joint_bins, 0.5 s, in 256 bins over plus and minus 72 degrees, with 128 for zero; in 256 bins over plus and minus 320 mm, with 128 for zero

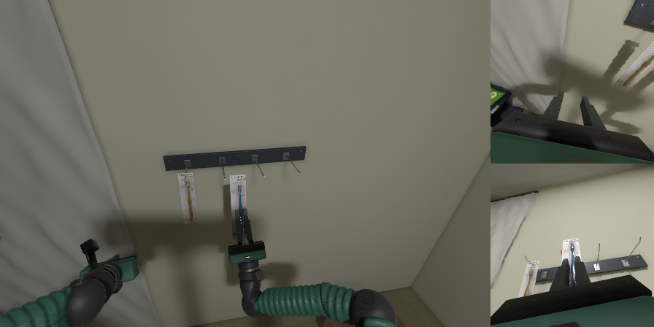R joints 30 87 62 97 -55 -95 123, 657 -75 111, 65 6 76, 1 -100 6, 14. L joints 79 37 88 126 67 -35 92, 597 273 35, 82 12 -56, 14 -99 0, 40. Torso joints 542. Base. Head -8 28. Camera 124 -12 577, 87 -12 -47, -14 -99 0

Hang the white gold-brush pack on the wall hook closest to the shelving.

121 130 129 122 130 128 126 23 128 128 128 128 128 128 128 92 128 128 128 128 128 128
